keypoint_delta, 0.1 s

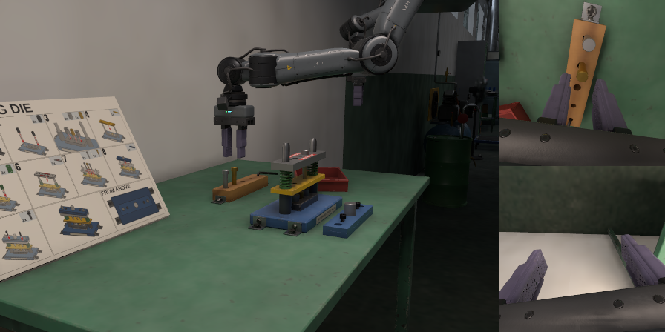R 415 93 1868, 0 100 0, -27 0 -96, 94. L -39 193 1252, 0 100 0, -89 0 46, 30. Base. Camera 1160, 0 18 98, 100 0 0

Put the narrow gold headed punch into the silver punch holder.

R500500500 L499518500500500500500500500 B500500500
